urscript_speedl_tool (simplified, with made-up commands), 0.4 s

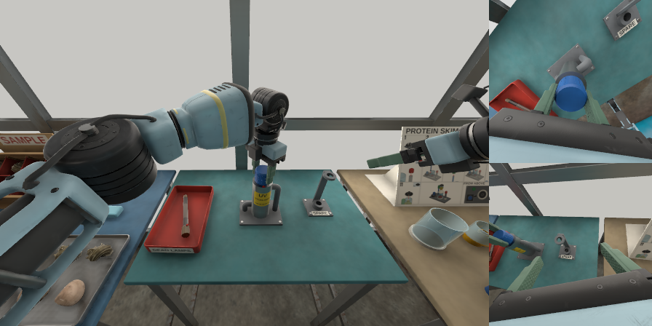R 352 218 319, -22 72 66, 95 0 32, 110. L 55 321 382, 0 100 1, 62 0 -79, 49. Base. Head 2 36. Camera 507, 0 59 81, 100 0 0

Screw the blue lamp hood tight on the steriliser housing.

right: speedl(in_tool([0.000, 0.000, 0.000, 0.00, 0.00, 0.00]), a=5)
right: rq_move(0)
left: speedl(in_tool([-0.001, 0.001, 0.000, -0.01, 0.00, 0.00]), a=5)
left: rq_move(115)
set_base([0.000, 0.000, 0.000])
set_head([0.00, 0.00])
